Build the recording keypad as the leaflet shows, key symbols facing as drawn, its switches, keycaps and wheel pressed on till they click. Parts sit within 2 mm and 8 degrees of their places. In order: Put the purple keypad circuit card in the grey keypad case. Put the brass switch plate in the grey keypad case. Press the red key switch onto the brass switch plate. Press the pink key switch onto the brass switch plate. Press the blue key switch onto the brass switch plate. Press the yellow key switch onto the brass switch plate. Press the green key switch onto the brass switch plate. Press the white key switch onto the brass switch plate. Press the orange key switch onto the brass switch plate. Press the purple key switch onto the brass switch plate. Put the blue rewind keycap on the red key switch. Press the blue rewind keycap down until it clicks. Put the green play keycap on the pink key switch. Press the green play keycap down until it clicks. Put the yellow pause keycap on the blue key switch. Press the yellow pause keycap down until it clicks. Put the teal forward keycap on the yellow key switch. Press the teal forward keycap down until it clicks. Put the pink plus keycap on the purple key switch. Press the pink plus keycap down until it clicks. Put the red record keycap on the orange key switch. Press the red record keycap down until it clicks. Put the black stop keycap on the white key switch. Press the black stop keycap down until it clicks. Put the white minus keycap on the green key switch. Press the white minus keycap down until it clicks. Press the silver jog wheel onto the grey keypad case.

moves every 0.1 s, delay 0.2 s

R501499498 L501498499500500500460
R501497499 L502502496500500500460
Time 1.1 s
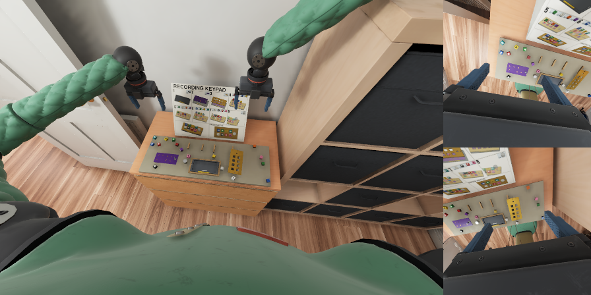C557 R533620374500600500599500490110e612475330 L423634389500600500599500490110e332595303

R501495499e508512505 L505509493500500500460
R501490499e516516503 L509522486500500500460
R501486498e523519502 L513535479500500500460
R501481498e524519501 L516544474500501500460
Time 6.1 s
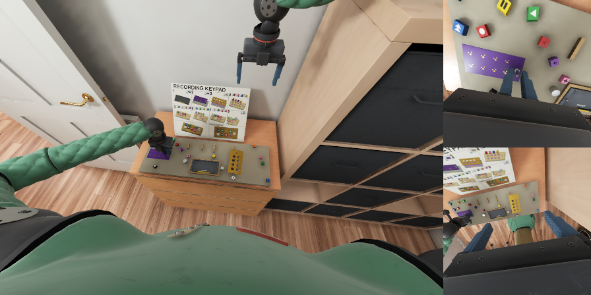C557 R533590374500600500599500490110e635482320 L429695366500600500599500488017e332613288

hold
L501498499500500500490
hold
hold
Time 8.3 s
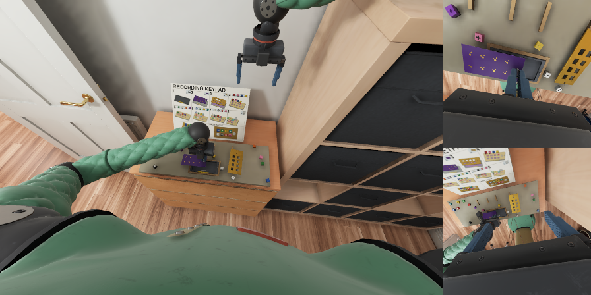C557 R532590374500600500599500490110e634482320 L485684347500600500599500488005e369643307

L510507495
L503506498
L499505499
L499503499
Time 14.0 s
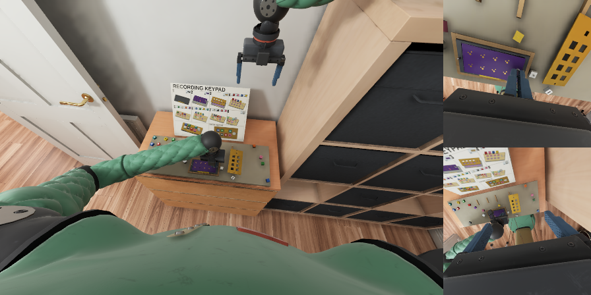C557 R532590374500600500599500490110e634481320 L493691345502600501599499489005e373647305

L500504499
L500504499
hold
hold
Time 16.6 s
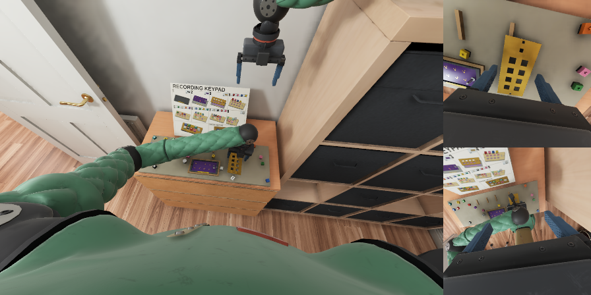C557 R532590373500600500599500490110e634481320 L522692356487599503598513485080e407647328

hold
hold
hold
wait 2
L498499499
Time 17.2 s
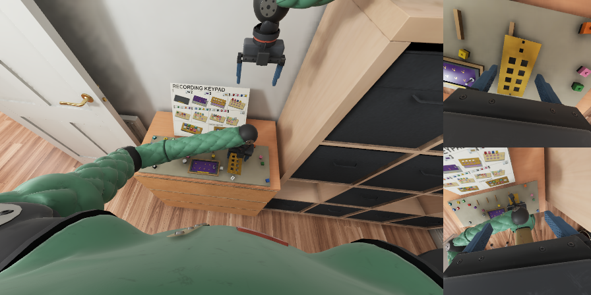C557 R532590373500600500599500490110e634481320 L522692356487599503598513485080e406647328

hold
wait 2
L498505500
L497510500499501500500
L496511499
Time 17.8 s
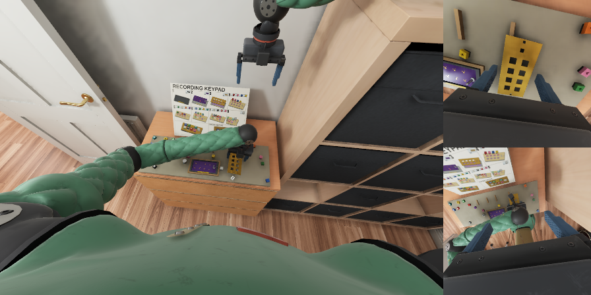C557 R532590373500600500599500490110e634481320 L522692356487599503598513485080e406647328

L498507499
L499504499
L499503499500500500495
hold
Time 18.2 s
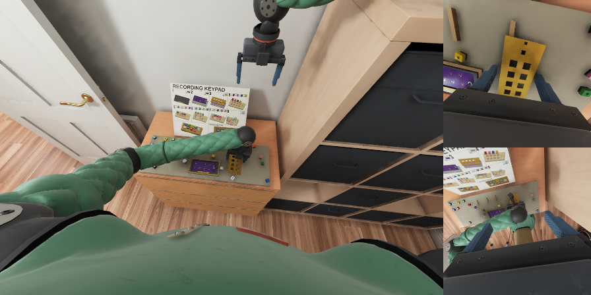C557 R532590373500600500599500490110e634481320 L521697356487599502598513484080e405648327

hold
hold
L499500499500500500487
hold
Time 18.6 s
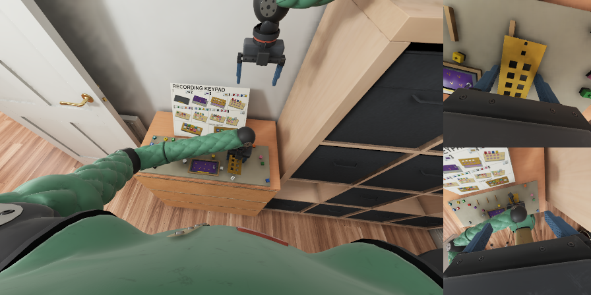C557 R532590374500600500599500490110e634481320 L521697356488599502598513484075e405648327

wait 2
L499498499
L499489499
L498480499
L495477498500505498500
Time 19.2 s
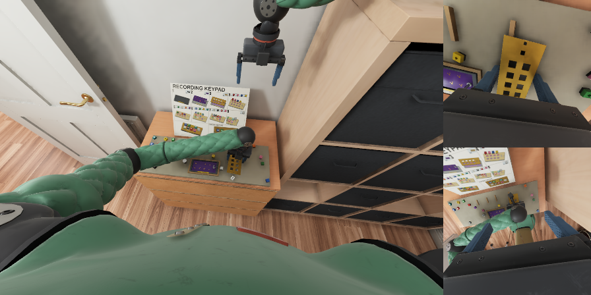C557 R532590374500600500599500490110e634481320 L521696356487599502598513484072e405648327

L490481496499513496500
L479487494498524494500
L469491492498533494500e457473504
L464494490497538495500
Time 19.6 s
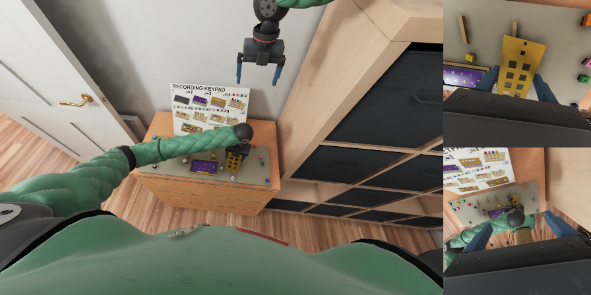C557 R532590373500600500599500490110e633481320 L517689355493600503594508467072e398644328

L464495490496540496500
L465497490497540497500
L464497491499540499500
L464499490499539500500
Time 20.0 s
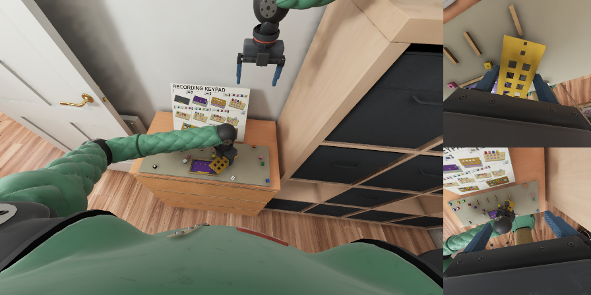C557 R532590373500600500599500490110e634481320 L503688351500600501562500421072e379632328

L464499491500538501500
L467499491500536500500
L472499492500531500500e476475499
L479498494499523501500
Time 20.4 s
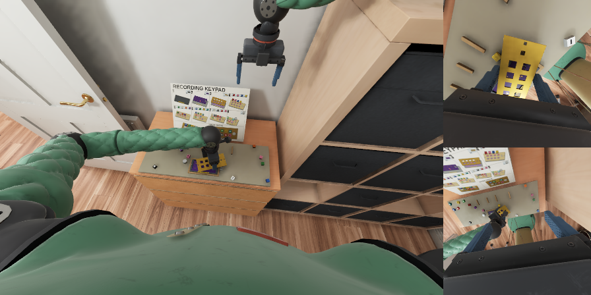C557 R532590373500600500599500490110e634481320 L488688348500600501512501401072e365621326

L487498497500514501500
L495501498500507500500
L499504498
L501504499
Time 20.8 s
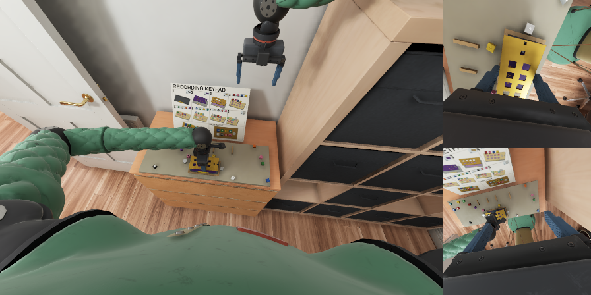C557 R532590374500600500599500490110e634481320 L482688346500600500488500401072e359615326

L501502499
L501500499
hold
hold
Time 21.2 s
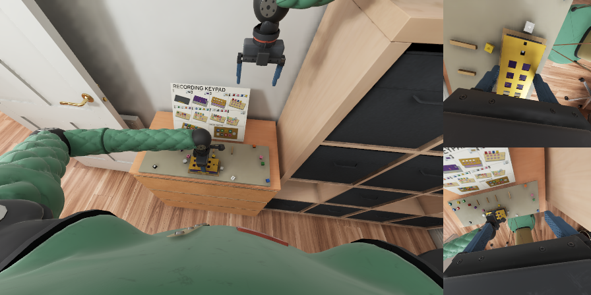C557 R532590374500600500599500490110e634481320 L482690346500600500488500401072e359615325

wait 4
L502499499
hold
hold
hold
L500499499499500501500
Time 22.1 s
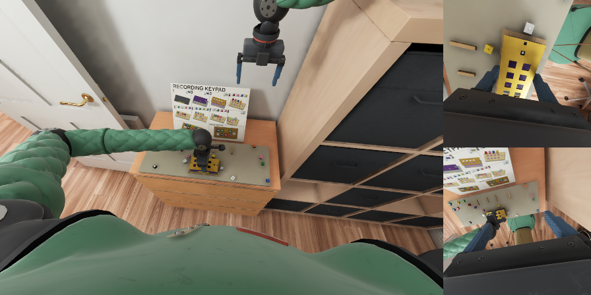C557 R532590374500600500599500490110e634481320 L482690346500600500488500401072e360616326

L500500498498500502500
L501501499
L501503499
L501505499
L501506498
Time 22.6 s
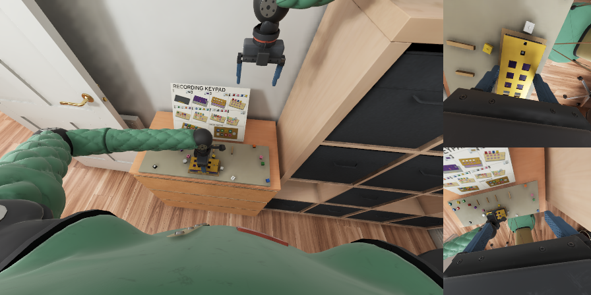C557 R532590374500600500599500490110e634481320 L482691346498600498488498401072e361616326

L501506498
L501505499
L501504500
L501504499
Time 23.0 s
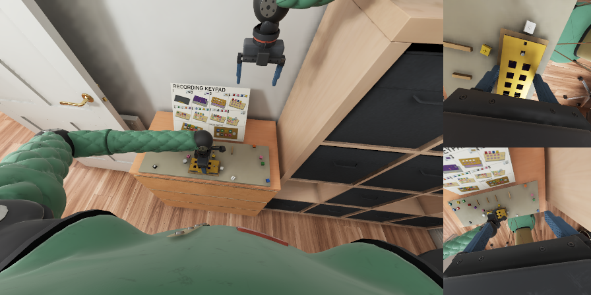C557 R532590374500600500599500490110e634481320 L482694346499600498488498401072e361617326

hold
L501499499
hold
hold
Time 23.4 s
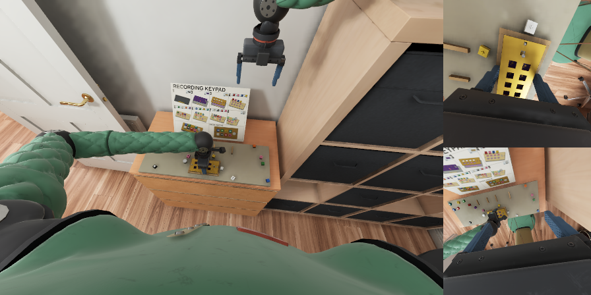C557 R532590374500600500599500490110e634481320 L482696346498600498488498401072e361618325

L501499499499500500510
L501499499499500500506
hold
hold
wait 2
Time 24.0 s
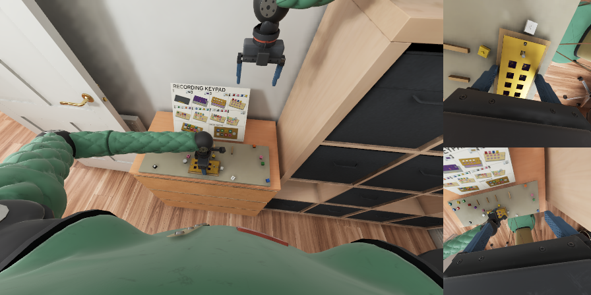C557 R532590374500600500599500490110e634481320 L482696346499600497488497401078e361618325

L500492499
L500480499
L497477502501497500460
L493487506502492500460
L483495514502483500460
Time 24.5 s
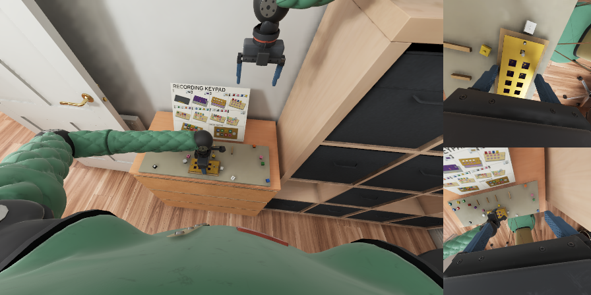C557 R532590374500600500599500490110e634481320 L482691346499600498488498401078e360616326

L472493524502473500460
L463491531501466500475
L462492532500464500500e480489486
L461496533500463500500e482489487
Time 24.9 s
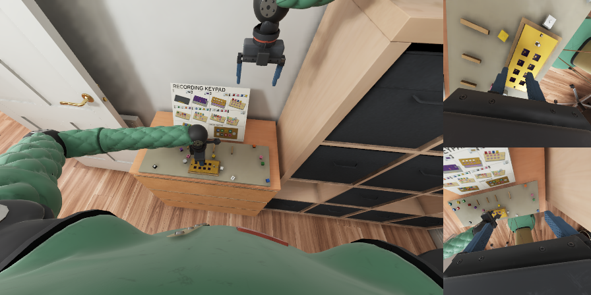C557 R532590374500600500599500490110e634481320 L473688354499600500517500401038e353613320

L463498532501464500500
L462499533501463500500
L462499533501463500500
L464500530500466500500
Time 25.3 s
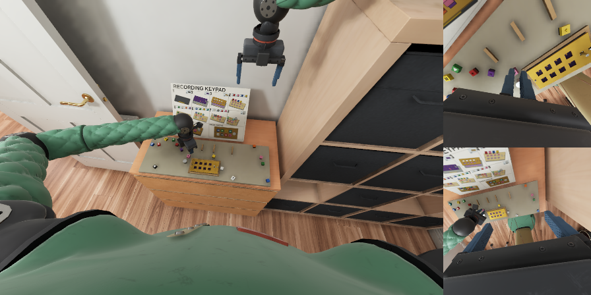C557 R533590374500600500599500490110e635482320 L458687368500600499564500423013e345609314

L467501527500469500500
L473502523501474500500
L483502515501483500500
L491503508501490501500
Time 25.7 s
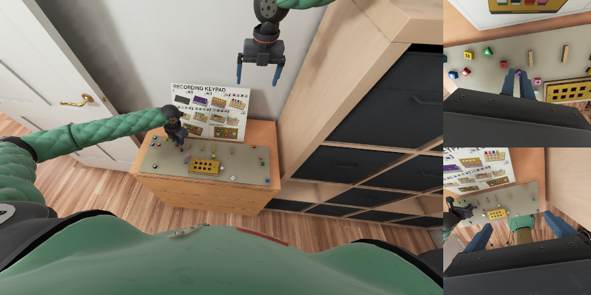C557 R533590374500600500599500490110e635482320 L443688381500600499592500461013e341608310

L497504503
L500505499
L501504498
hold
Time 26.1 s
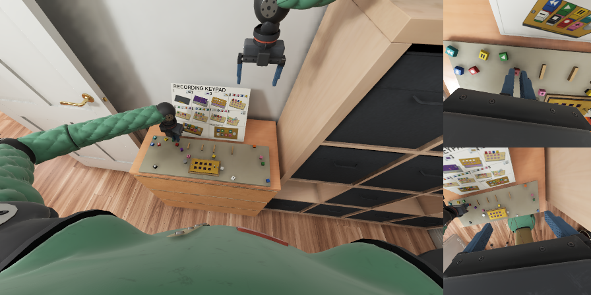C557 R533590374500600500599500490110e635482320 L440690384500600500596500473013e341609309

hold
hold
hold
hold
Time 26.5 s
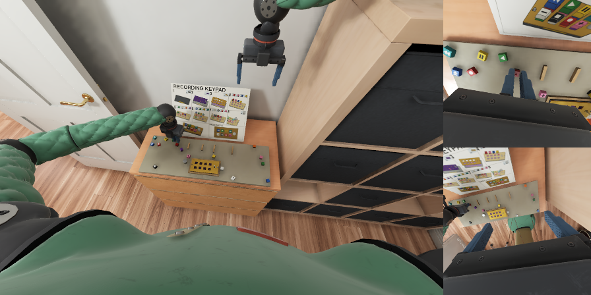C557 R533590374500600500599500490110e635482320 L440691384499600500596501473013e341609309

hold
L500504497500499500500e502501503
L499509494500498499500
L499509495
L500506498500499500500
hold
L501500499500500500487
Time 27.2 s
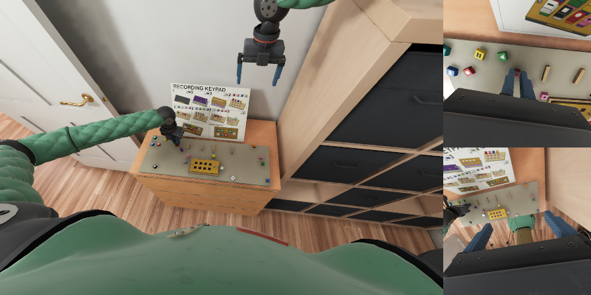C557 R533590374500600500599500490110e635482320 L439695382500600500597500475013e341609308

L501500499500500500500
hold
hold
L500499499
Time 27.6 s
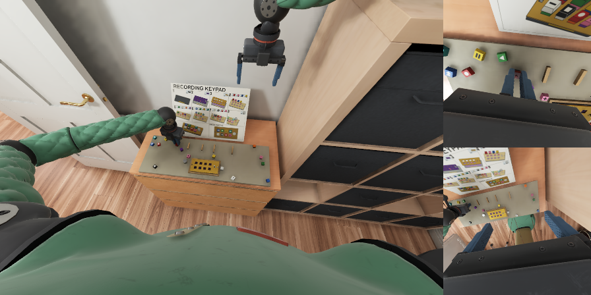C557 R533590374500600500599500490110e635482320 L439695383500600500597500475004e341609308

L500493498
L501485497
L507478493500499500500
L515476486500498500500
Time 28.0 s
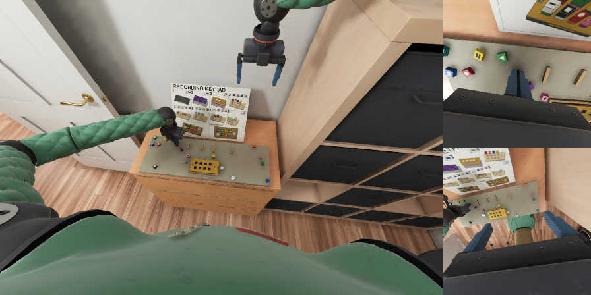C557 R533590374500600500599500490110e635482320 L439694382500600500597500475004e341608308

L527479473500497500500
L538483462500496500500
L543491457500495501500
L544497457500495500500e520521509
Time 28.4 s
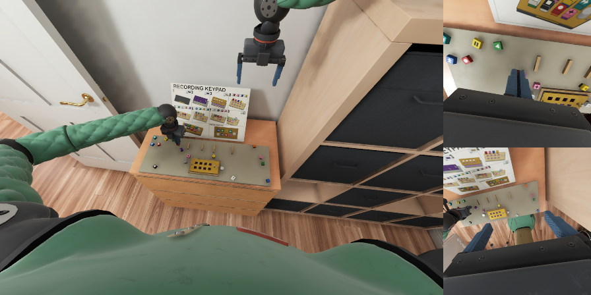C557 R533590373500600500599500490110e635482320 L447685375500600500598500478004e342609309

L541503461500495500500e520521509
L536506465500496500500
L526508473499497500500
L516508483
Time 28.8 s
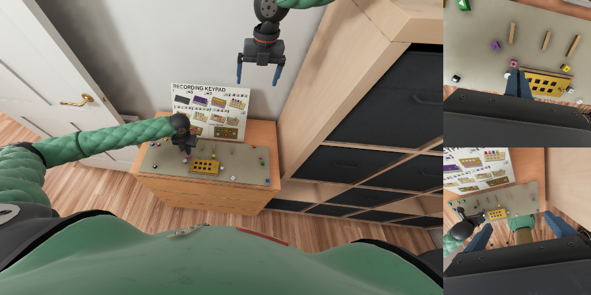C557 R533590374500600500599500490110e635482320 L463685358500600500599500485004e348618311

L507508492500499500500
L503507497
L501505499
L501503499
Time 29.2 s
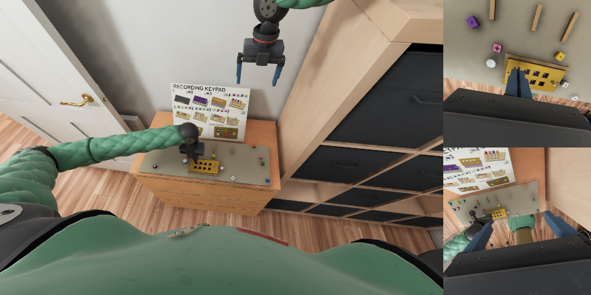C557 R532590374500600500599500490110e634482320 L469689353500600500599500488004e351622311

hold
hold
hold
hold
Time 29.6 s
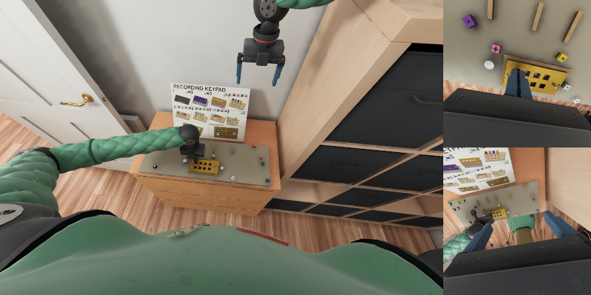C557 R532590374500600500599500490110e634482320 L469690353500600500599500488004e351622311

hold
hold
L500500499
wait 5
L501499499
L502500499500499500500
L501502499
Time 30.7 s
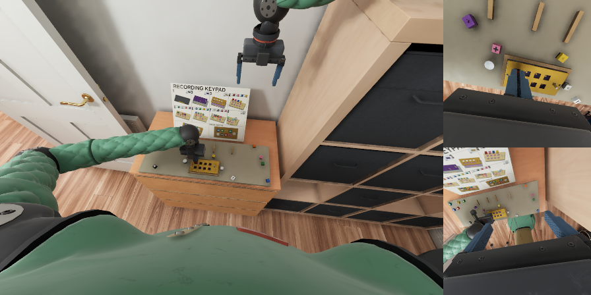C557 R532590374500600500599500490110e634482320 L469691353500600500599500488004e351622310

L501503499
hold
hold
hold
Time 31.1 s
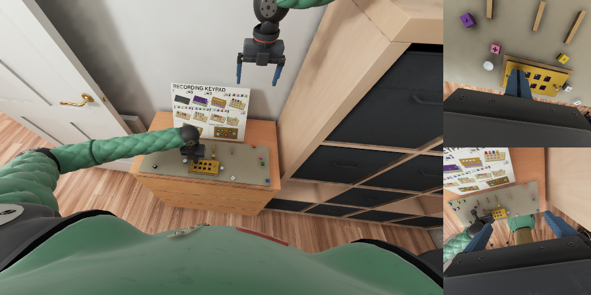C557 R532590374500600500599500490110e634482320 L469692353500600500599500488004e352623310

L500500499
L500502499
L500506499
L501508499
L500507499
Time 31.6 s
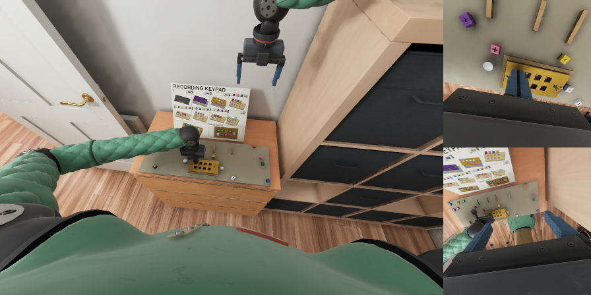C557 R532590374500600500599500490110e634482320 L469693353500600500599500489004e352623310

hold
hold
L500502499500500500510
L500499499500500500509
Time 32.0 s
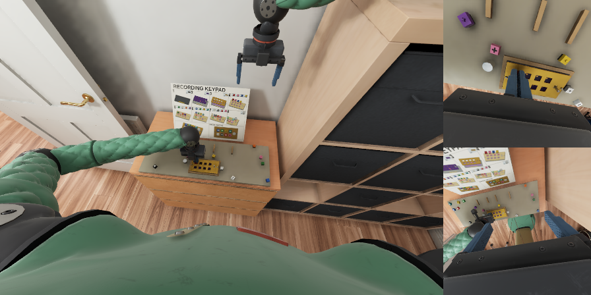C557 R532590374500600500599500490110e634482321 L469694353500600500599500489004e352623310

hold
L501497499501500500500
L501493498
L502489499
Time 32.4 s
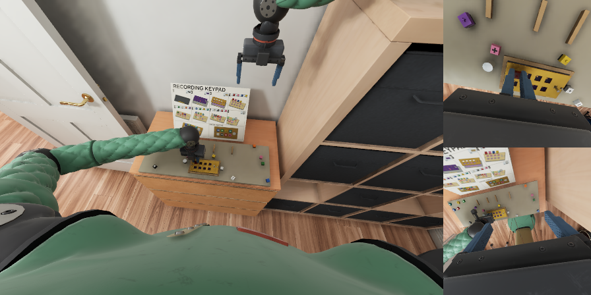C557 R532590374500600500599500490110e634482320 L469693353500600500599500489013e351623309

L510487500500501500500
L522488502500502500500
L542489503500504500500e535514527
L559489506500505500500e551519536
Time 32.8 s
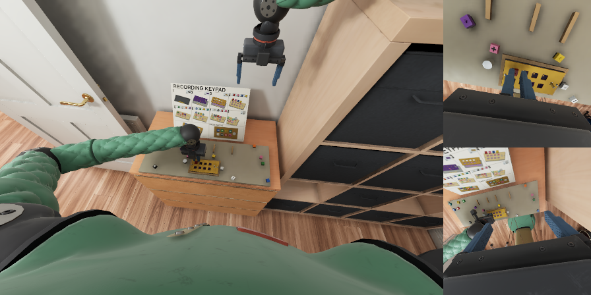C557 R533590374500600500599500490110e635482320 L473689353500600500599500487013e354624312

L568491507500506501500e560522538
L570493507500506500500e564521536
L568496506500506500500e564517532
L566497506500506500500e563514529
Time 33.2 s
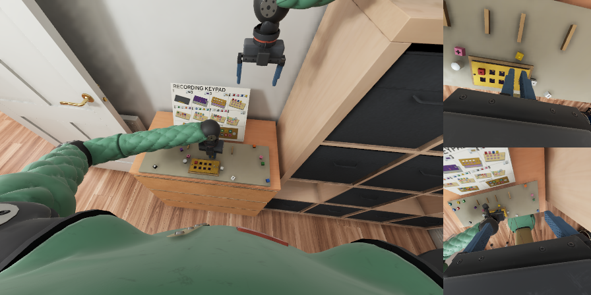C557 R532590374500600500599500490110e634482320 L498686356500600500598500479013e376632326

L566498506501507500500e565512526
L567499506501507500500e566509524
L567500507500506500500e566506521
L567501507500506499500e566504518
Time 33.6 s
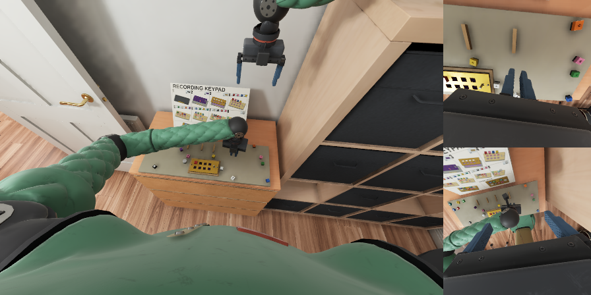C557 R532590373500600500599500490110e634481320 L525686359500600500596500470013e402637337

L562502506500505499500e561502514
L553502505501505500500
L538503503501504500500
L523503502
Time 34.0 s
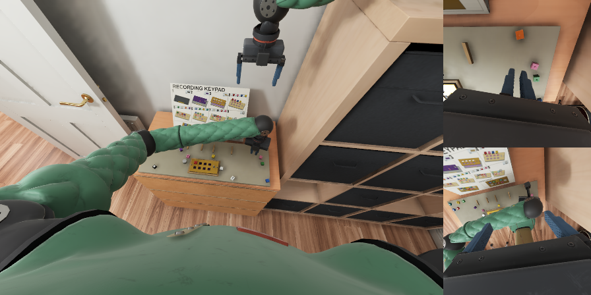C557 R532590373500600500599500490110e633481320 L550688361499600499593500463013e426638342

L508505501
L502506500
L498505499
L499503499
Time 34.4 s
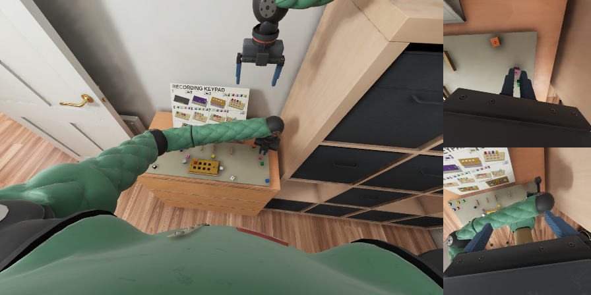C557 R532590373500600500599500490110e633481320 L556690362499600500592501462013e432639343

hold
hold
hold
hold
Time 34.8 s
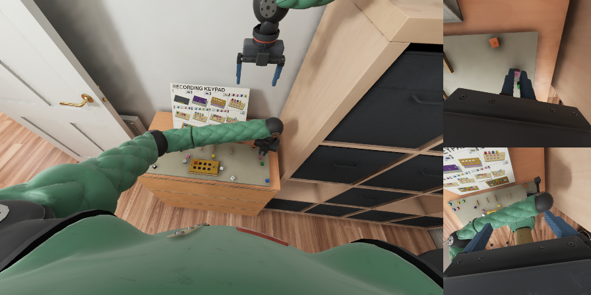C557 R532590373500600500599500490110e633481320 L557691362500600500592500462013e432639342

hold
hold
hold
L498498499
L497498499
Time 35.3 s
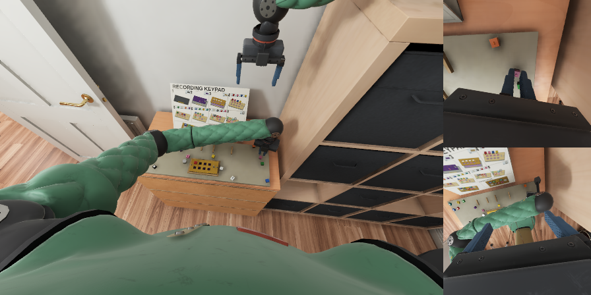C557 R532590373500600500599500490110e633481320 L556691362500600500592500462013e432639342

hold
hold
hold
L499504496500501500500
L498509494500502500500
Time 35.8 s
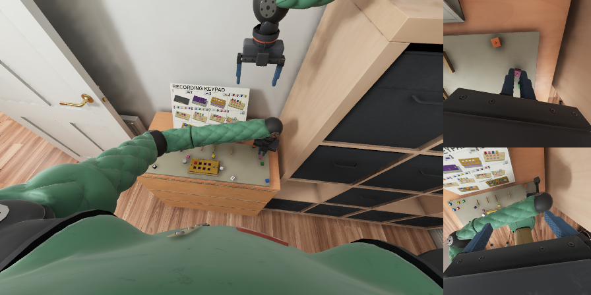C557 R532590373500600500599500490110e633481320 L556691362500600500592500462013e432639342

L498510494
L498507498
L499503499
L499500499500500499487
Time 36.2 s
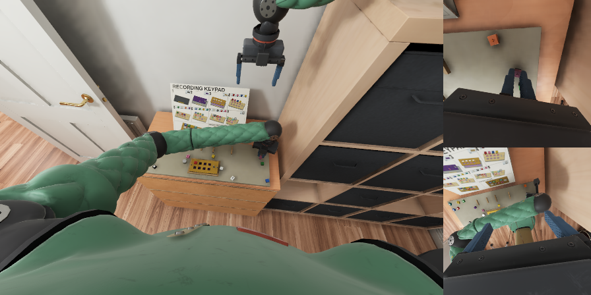C557 R532590373500600500599500490110e633481320 L555695361500600500592500460013e431640341

hold
hold
hold
L499499500
